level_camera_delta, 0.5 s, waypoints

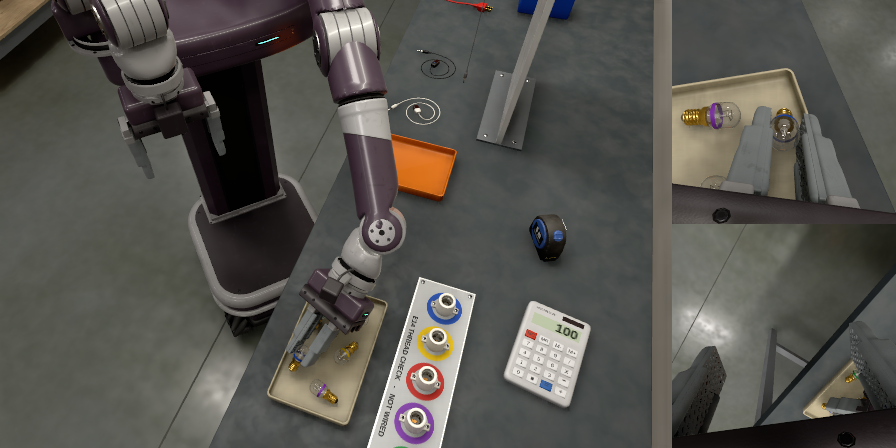R -221 533 496, 0 100 0, 91 0 42, 94. L -53 735 280, -53 63 -57, -73 1 68, 21. Camera 779, 0 82 57, 100 0 0

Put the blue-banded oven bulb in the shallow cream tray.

R500500500 L500513500500500500497
